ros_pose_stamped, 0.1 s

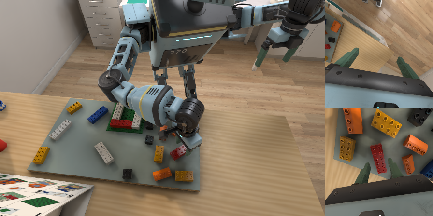R 603 -178 64, 1 -1 -100, -95 -31 0, 50. L 448 206 280, 0 0 -100, 0 100 0, 110. Base. Camera 889 -331 683, -61 15 -77, 24 97 0
right_pose: {position: {x: 0.6033, y: -0.1779, z: 0.0637}, orientation: {x: 0.809, y: -0.588, z: 0.004, w: 0.001}}
right_gripper: {position: 0.0504}
left_pose: {position: {x: 0.4478, y: 0.2056, z: 0.2797}, orientation: {x: 0.000, y: -1.000, z: 0.000, w: 0.000}}
left_gripper: {position: 0.1100}
base: {forward: 0.0000, left: 0.0000, turn_left: 0.000}

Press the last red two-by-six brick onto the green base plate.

right_pose: {position: {x: 0.6012, y: -0.1788, z: 0.0477}, orientation: {x: 0.809, y: -0.588, z: 0.004, w: 0.001}}
left_pose: {position: {x: 0.4478, y: 0.2055, z: 0.2796}, orientation: {x: 0.000, y: -1.000, z: 0.000, w: 0.000}}
base: {forward: -0.0001, left: -0.0001, turn_left: 0.000}
